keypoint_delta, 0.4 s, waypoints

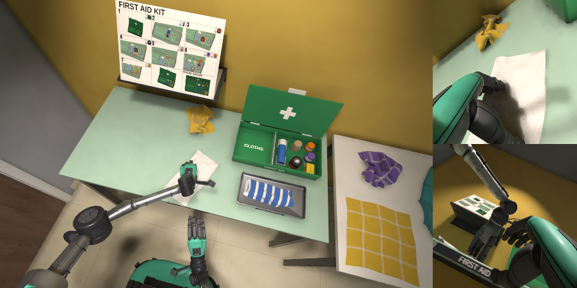R -56 994 158, -11 19 97, -2 -98 19, 54, tips 15 12 124, 21 81 125, 4 82 125, -13 82 121, -28 84 109. L -61 1006 370, 0 100 2, 1 2 -100, 96, tips 16 8 123, 21 -104 125, 4 -106 125, -12 -107 122, -28 -104 102. Base. Camera 1019, 5 87 48, 100 -5 0

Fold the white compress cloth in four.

R500500500t500500500i500500500r500500500l500500500 L497504486524500502475501496t501500500i500498499m500502501r500500500l500500500
